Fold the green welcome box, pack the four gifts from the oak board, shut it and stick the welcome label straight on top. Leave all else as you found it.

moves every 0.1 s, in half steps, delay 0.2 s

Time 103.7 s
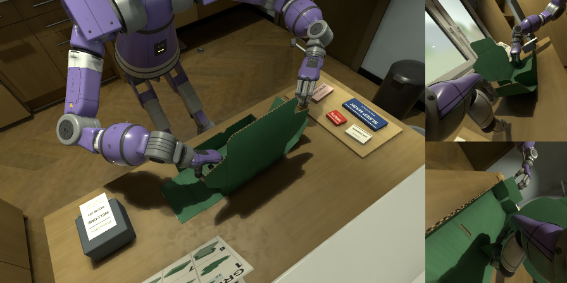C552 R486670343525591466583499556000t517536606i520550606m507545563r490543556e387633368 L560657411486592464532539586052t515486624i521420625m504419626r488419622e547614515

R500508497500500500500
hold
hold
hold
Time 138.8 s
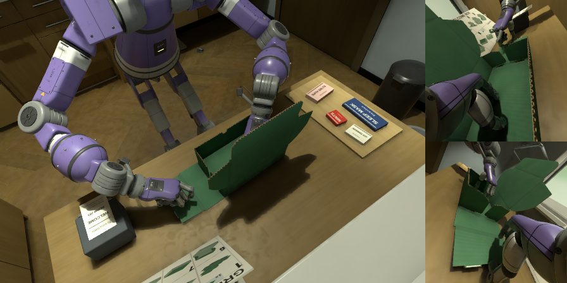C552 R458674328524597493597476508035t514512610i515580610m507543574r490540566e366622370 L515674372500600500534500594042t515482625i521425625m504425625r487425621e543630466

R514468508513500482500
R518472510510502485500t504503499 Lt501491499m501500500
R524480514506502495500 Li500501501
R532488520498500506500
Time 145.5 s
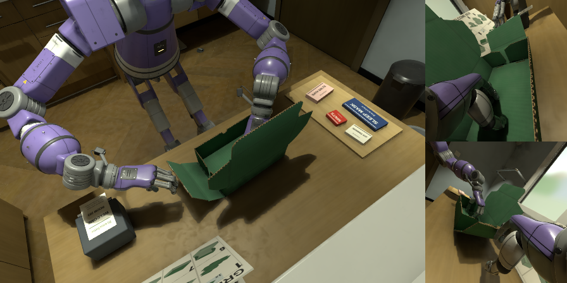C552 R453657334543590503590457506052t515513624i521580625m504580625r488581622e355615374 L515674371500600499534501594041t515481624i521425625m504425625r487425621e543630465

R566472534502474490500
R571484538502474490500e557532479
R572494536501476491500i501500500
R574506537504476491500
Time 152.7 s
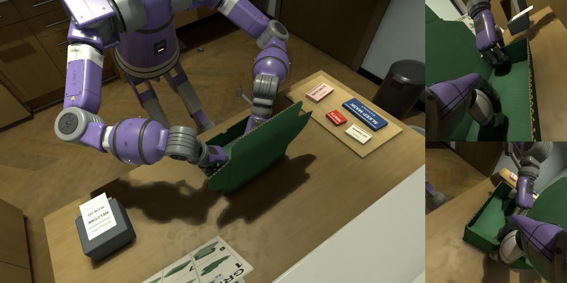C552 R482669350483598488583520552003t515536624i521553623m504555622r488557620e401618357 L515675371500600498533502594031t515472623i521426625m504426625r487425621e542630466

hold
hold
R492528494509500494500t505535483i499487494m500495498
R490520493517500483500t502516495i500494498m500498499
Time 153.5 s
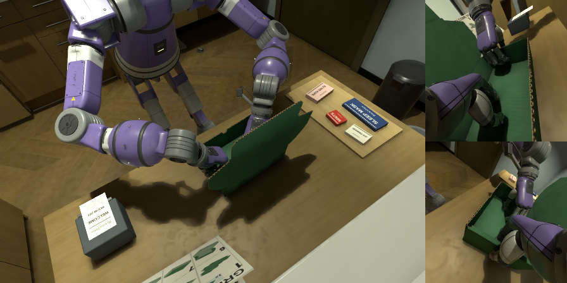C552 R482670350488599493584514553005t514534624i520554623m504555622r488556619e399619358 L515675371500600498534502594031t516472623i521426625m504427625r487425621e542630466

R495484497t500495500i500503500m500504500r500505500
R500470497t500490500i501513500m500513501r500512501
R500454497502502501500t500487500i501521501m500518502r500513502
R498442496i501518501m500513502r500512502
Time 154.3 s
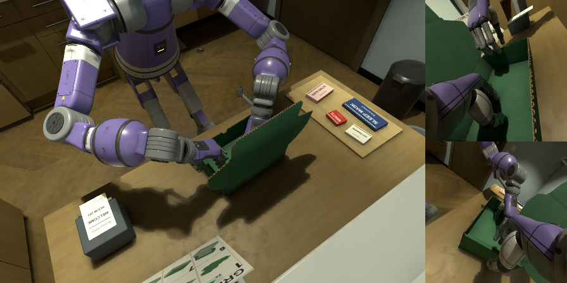C552 R480655349500600502587499549042t514519624i521576625m504575625r488575622e391615357 L515675371500600498534502594031t516472623i521427625m504427625r487425621e543630466

R480488493517532500500 L463484486503494500500
R479490492517534500500 L451480476500492500500t500503500i500499500
R479490492517532500500 L450490474500492500500
R479490492517532500500r499500500 L457504477500492500500
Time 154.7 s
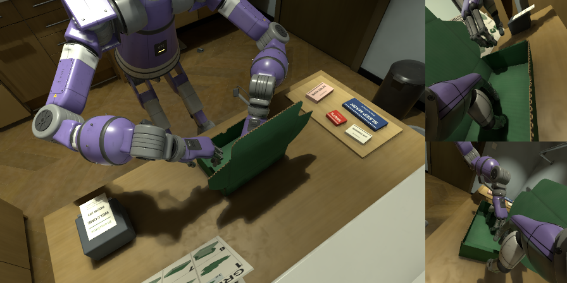C552 R477650348501599511594495533042t514518624i521575625m504575625r488575622e387614357 L511673370500600500531500595039t515480624i521426625m504426626r487425621e542631463

R479490495519534501500 L473512486
R479490495519534501500 L487514494
R480492493517532500500 L497514498
R479492492517532500500 L497520500
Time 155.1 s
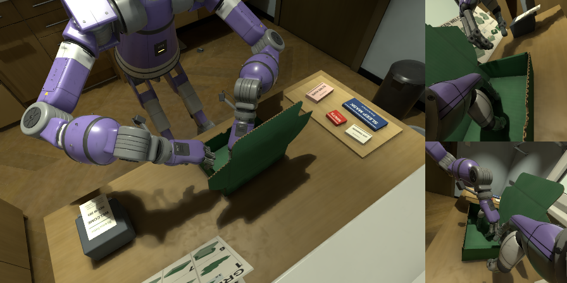C552 R473648347505597523599493508042t514518624i521575625m504575625r487575622e379613359 L503673366500600501526499597041t515481624i521425625m504426626r487425621e537634457

R477490494516534501500 L500522500
R479490495516534501500 L500528503
R480492493517532500500 Li500499501m500498501
R480494491517532500500 Lt501499501
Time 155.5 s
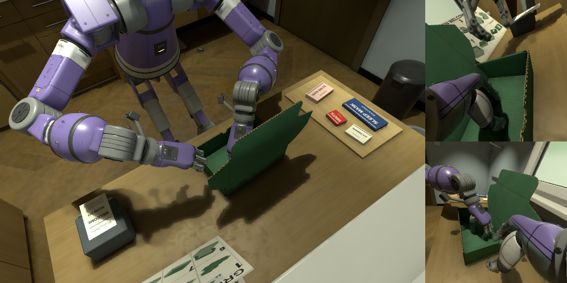C552 R469645347511594533598494483042t514518624i521575625m504575625r487575622e371611361 L502675365500600500526500597041t514482624i521426625m504427625r487425621e536634457

R482494487517532500500e469476510 Lt501498501m501497501
R485494482518532498500 Lm501496501
R496498471519530494500 Li501497501
R508504457521530491500
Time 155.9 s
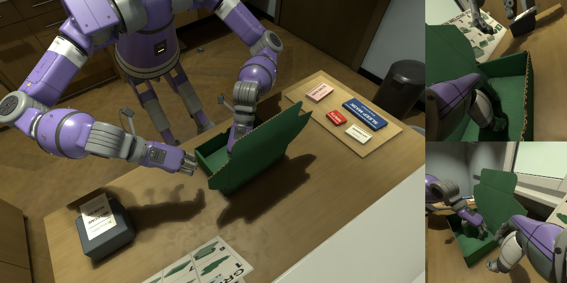C552 R464643345522588541590498457042t514518624i521575625m504575625r487575622e363606364 L502675365500600500526501597041t514482624i521427625m504426625r487425621e536634457

R520506443522528486500 Lt501498501
R528510436520526485500
R533512433519526484500 Lt501497500i500496500m499498500
R534512431519528484500 Lm499498500
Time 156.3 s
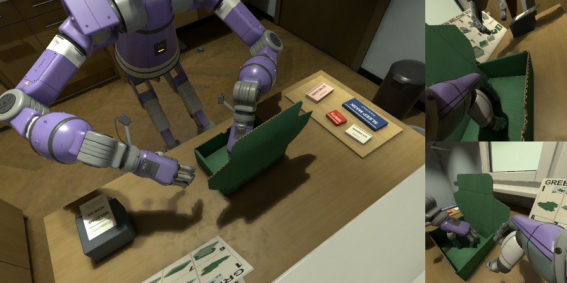C552 R467643336538579548580499439042t514518624i521575625m504575625r487575622e365609364 L502674365500600500526500597042t515482625i521426626m505425625r487425621e536634457

R537512430518524485500
R541512431514518488500
R551512431509512491500
R556510437503508495500 Li501496501m500499501
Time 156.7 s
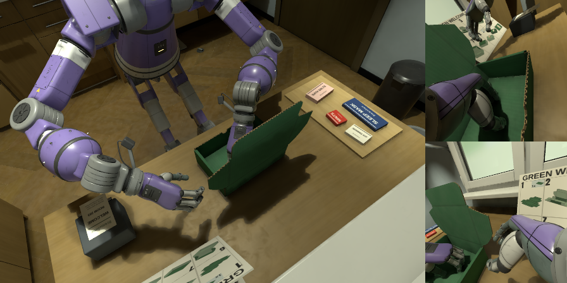C552 R475645322554567550568500426042t514518624i521575625m504575625r487575622e375616362 L502675365500600500526500597042t514482624i521426625m504424625r487425621e536634457

R551508452 Lt502497500
R536506469
R520504485 Lm499499501
hold
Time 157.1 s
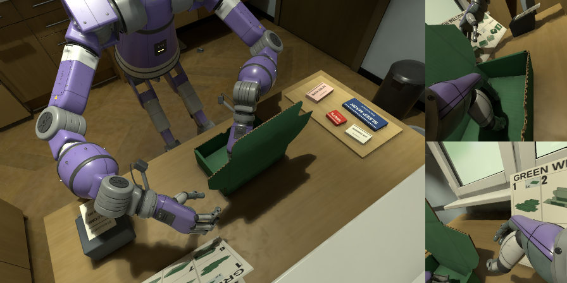C552 R485646311559564550564500424042t514518624i521575625m504575625r487575622e390618358 L502675365500600500526500597042t515482624i521426625m504424625r487425621e536634457

Lt502496501i500495501m499500501
hold
Lt502496500
hold
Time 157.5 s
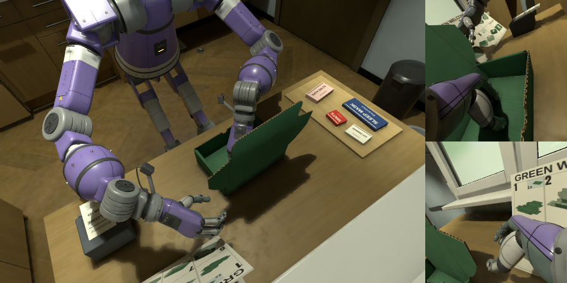C552 R486646310559564549564500423042t514518624i521575625m504575625r487575622e390618358 L502674365500600500526500597042t515482625i521426626m504424626r487425621e536634457

R500504497
hold
Lt503495500
Lm501500500
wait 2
R527502517e504496498 Li500496500
R545502537
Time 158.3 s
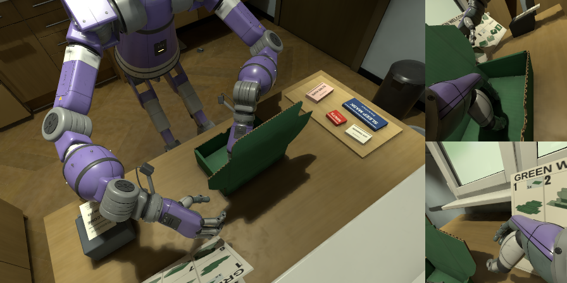C552 R486646310559564549564500423042t514518624i521575625m504575625r487575622e390619358 L502674365500600499526501596042t515482625i521425626m504425625r487425621e536634457

R529500550
R493498551
R476500544t501500500 Lt503495500i500497500m500501500
R477502540t502499501
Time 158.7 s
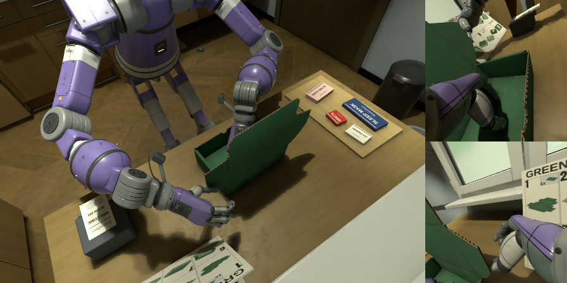C552 R491646318559565549564500423041t514519624i521575625m504575625r487575622e390618358 L502674365500600500526500596042t515482625i521425625m504425625r487425621e536634457

R481502541502498501500 Lt503494499
R486502544t502496501 Lm499501500
R496502544t502494501
R511502537t502492501 Li500498501
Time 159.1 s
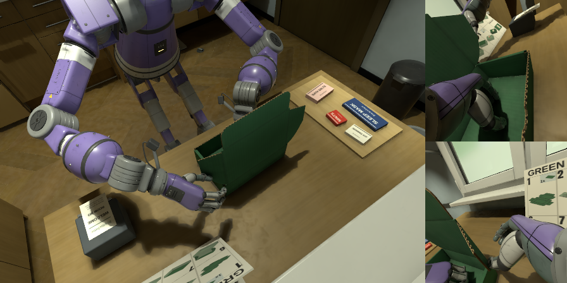C552 R486646327558565549564500424036t514524624i521575625m504575625r487575622e380618361 L502675365500600500526500596043t515482624i521424625m504425625r487425621e536634457

R523500526t502492501
R533498516t502492501 Lt503493500
R534500514
R532502513t503495500
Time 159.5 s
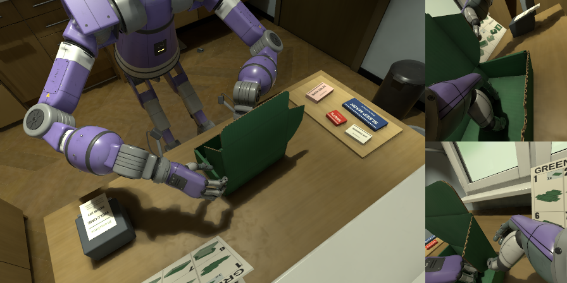C552 R490646335558565550565500424041t514519625i521575625m504575625r487575622e378618361 L502675365500600499526501596042t515482624i521424625m504425625r487425621e536634457

R530502513e517500493 Li500499501
R526500511t503499500 Lt503493500
R517500504t502501500
R509502501t502502500
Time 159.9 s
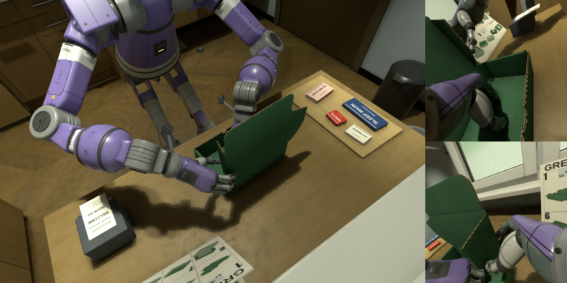C552 R495646338558565550565500424045t515514625i521575625m504575625r487575622e382618360 L502674365500600499526501596042t515482624i521425626m504426625r487425621e536634457

Rt502503500
Rt502503500 Lt503492500i500499500
Rt502503500
Rt502503500
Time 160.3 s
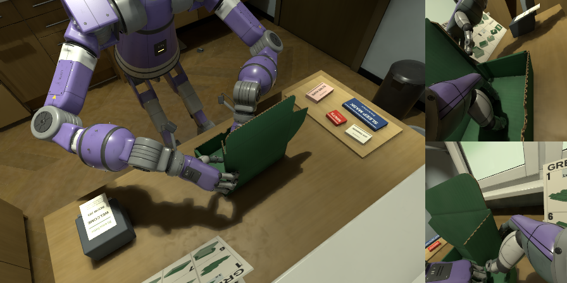C552 R496646338558565550565500424044t515516625i521575625m504575625r487575622e382619360 L502674365500600499526501596042t515482625i521425626m503426625r487425621e536634457

Rt501501500i500498501m500498501r500497500 Lt503493499i499500500
R506504499t499500500i500496501m500496501r500494500
R508504499i500495500m500495500 Li500501500
R513504499i500493500m500494500r500494500
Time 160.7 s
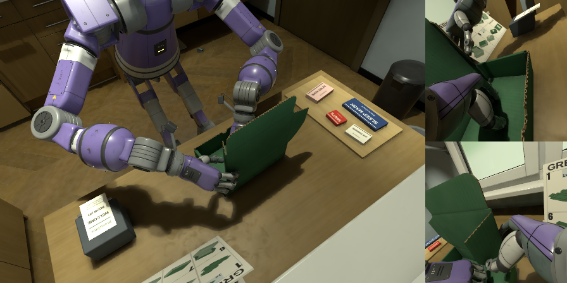C552 R496646338558565550565500424042t516517625i521574626m504574625r487574622e382619360 L502674365500600500526500596042t515481625i521424626m503426625r487425621e536634457

R514504500i500493500m500494500r500494500 Li500501500
R513504499i500494500m500495500r500494500 Lt504492499m501499500
R510502500i500498500m500494500r500494500
R510502500m500494500r500494500
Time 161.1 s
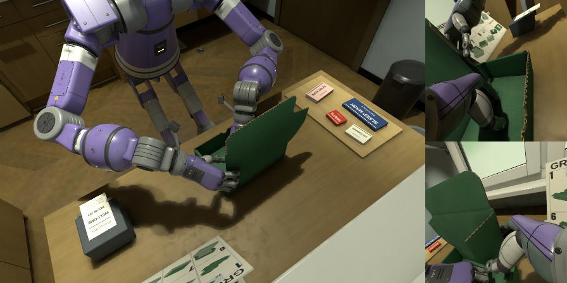C552 R498646339558564550565500424035t514516625i521566626m504566626r487565622e385619360 L502675365500600500526500596042t515482624i521424625m504426625r487425621e536634457

R510502500m500494500r500494500
R507504497t502511499i500494499m500498499r501498499 Li500502500
R505504496t503528494i500485495m501496497r501496498
R505502496t504541486i499478491m501492495r501494498 Lt504491499
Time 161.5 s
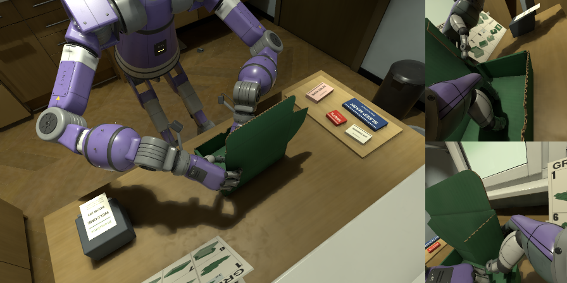C552 R500646339558565550565500424033t514515625i521565626m504561626r487560622e386619360 L502675365500600500526500596042t515482624i521424625m504425625r487425621e536634457

R505502493t504537485i499478490m501489494r501494498
Rt502519492i499482493m500489496r500495498 Lt504491500m499500501
R502500494t501510497i499485495m500492498
R502500494t500512496i498484494r500496499
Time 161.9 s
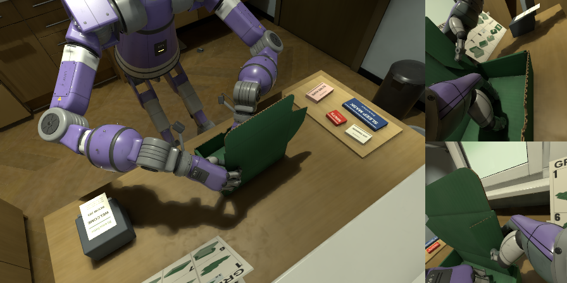C552 R501646338558565550565500424002t517539620i522556623m505556622r488555620e387620360 L502675365500600500526501596042t515482624i521424625m504425625r487425621e536634457

R502500494t501518493i498483493m500492497 Li499503500
R502502494t500513495i499487494m500494498
R502502494t500517494i500483493m500491497r500497499 Lt504491499
Rt501521492i501480492m501490496 Li500503500
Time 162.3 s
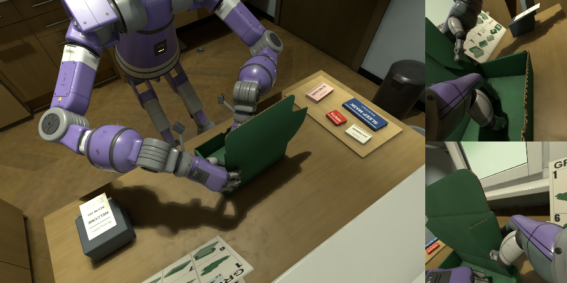C552 R501646338558564550565500424002t516537621i519554624m504554623r488553620e387620359 L502674365500600500526500596042t515482625i521424625m504425625r487425621e536634457

Rt501520492i498481492
Rt500521492i495485493m501493497r501498500 Li500503500m500499500
Rt500519493 Lt504490499
Rt500517494i501486493
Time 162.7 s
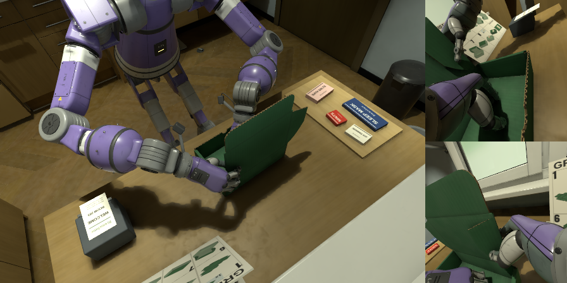C552 R501646337558564550565500424002t516535622i520552624m504552624r488551619e387620359 L502674365500600500527500596042t515482625i521425626m504425625r487425621e536634457

Rt501518493i503485493
Rt500516494i501486494m501493497
Rt499506498i496495498m500498499r500499500
Rt499501499i493502500m500502500r500501500 Li500504500
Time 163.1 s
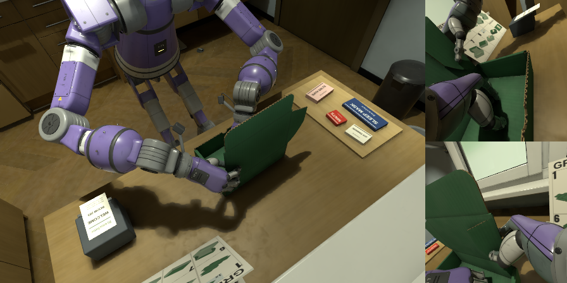C552 R501646337558565549565500424002t516534623i525550624m504551624r489551620e387620359 L502674365500600500526500596042t515482625i521425626m504425625r487425621e536634457

Rt499500500i497502500m499502500r500502500
Rt499499500i497503500m500503500r500503500
Rt499498500i498502500m500503500r500503500
Rt500495500i499508500m500508500r500508501 Lt504490498
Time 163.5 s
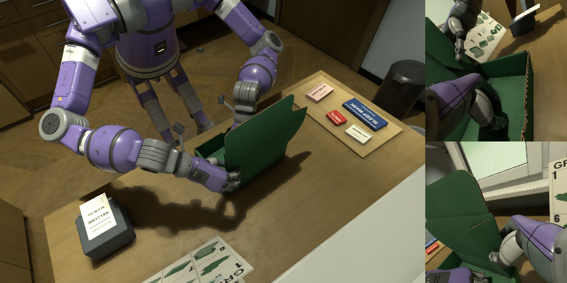C552 R501646337558565550565500424007t515532623i518554625m504554624r489553620e387620359 L502674365500600500526500596042t515482625i521425626m504425625r487425621e536634457

Rt500489501i500516500m500512500r500513501
R502502497t500483501i502520500m500515501r499518501 Li500504499
Rt501483501i502514501m500512501r499514501 Lt502494499
Rt501487500m500509501r499510500 Lt500498500
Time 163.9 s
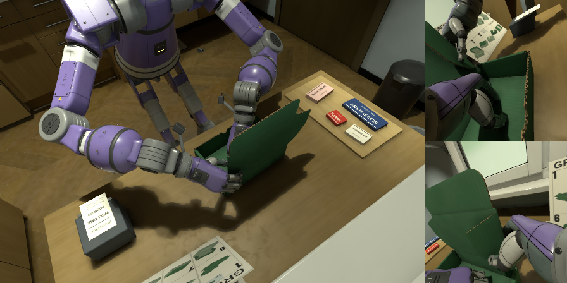C552 R501646337558565550565500424025t515523624i517565625m504563624r488563621e387620359 L502675365499600499526502596034t518475623i521426625m504425625r487425621e536635457

Ri502501500 Lt499500501
Ri502500500r500502500 Lt499502501i500502500
R501502498t501500500 Lt498503502
R497502498t501502500 L503528507t498505502i500502501
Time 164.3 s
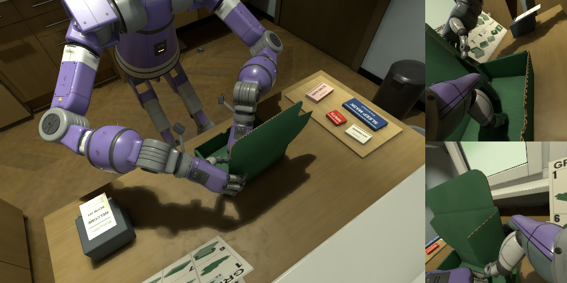C552 R501646337558565550565500424052t515508624i520575625m504575625r487575621e387620359 L502675365499600499526502597033t518474623i521426625m504425625r487425621e536635457

R486502492t501504500 Lt497506502
R473502483t500505500 Lt497508501i501501500
R458502473t500506500 Lt496509501
R445502464 L504524508t496511501i501500500
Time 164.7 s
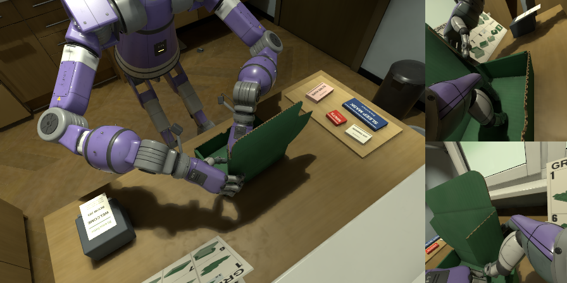C552 R498646336558564550565500424049t516510624i521575625m504575625r488576621e385619360 L502675365499600499526501597033t518474624i521427625m504425625r487425621e536635457

R437500458t500504501 L505498511t495512501
R436500462t500504501 L508464516t494513502i500499501
R450498492494494505500t500504500 L513426519t497507500m500501500e530468506
R459498520488488511500 L517404529t501498500i500499500e538458509
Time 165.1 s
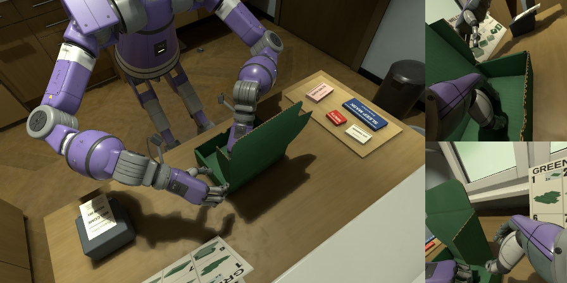C552 R487646329558565550565500424045t515515624i521575625m504575625r488576621e379618361 L502674366500600501526500597043t514483625i521426625m504424625r487425621e536634457

R463496542482480515500 L523406541500498500500t502495499e537458521
R459496552480478518500 L527410548500498503500t502495500
R455496557479476519500 L532428552501494508500
R455496557476476520500 L539446549501488513500t501499500
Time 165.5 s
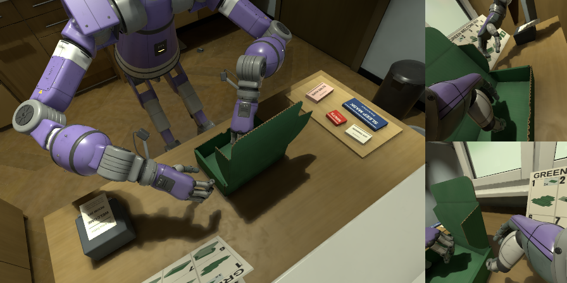C552 R478645333548573548572498431041t516519624i521575625m504575625r488576621e372614362 L506655372500600500525500597043t514483624i521426626m504425625r487425621e543627460

R456496555476476520500 L547466545501480520500
R462496554477476518500 L550482540500476524500
R478496553479476517500 L554490538499474529500
R496494551478474514500 L554492538499474529500
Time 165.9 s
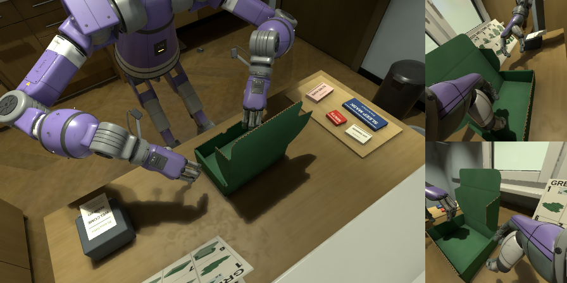C552 R468645345529587541582499443041t516519624i521575625m504575625r488576621e364607364 L514645382489599499515503599041t515481625i521425626m504425625r487425621e549622471

R518494547478474511500e523500484 L554492538499472529500
R534494546476472510500 L556492539499472529500
R541494543474472509500 L553492540499474529500
R542494544474472509500 L553492540499472529500
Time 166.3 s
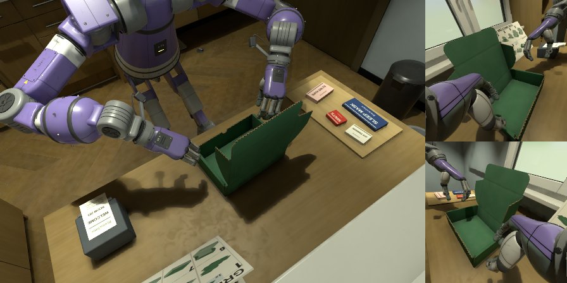C552 R468644355515594529591499459041t516519624i521575625m504575625r488576621e364605363 L525643390470595494495505600041t515481624i521425626m504425625r487425621e551621486

R542494542475474507500 L552494537499472526500
R542494542475476507500 L554496531498474528500
R546500539477476506500 L560502513495476528500
R554510535481480506500 L563510490493476527500e495502507
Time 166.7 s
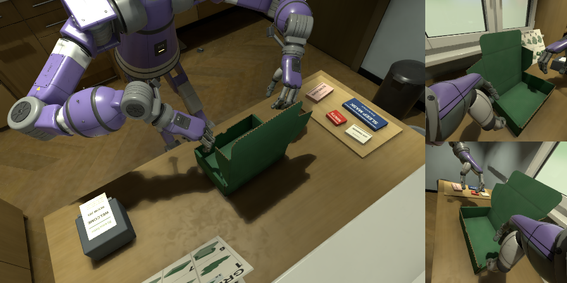C552 R476643363505599513598498478041t516519624i521575625m504575625r488576621e375609359 L535641397453587485474502597041t515481624i521425626m504425625r487425621e551616500

R566524524488486504500 L568518459492478526500e495524472
R577536515493492503500 L574522437490480528500
R584548510 L573524424490482525500
R585550508 L569522419491484520500
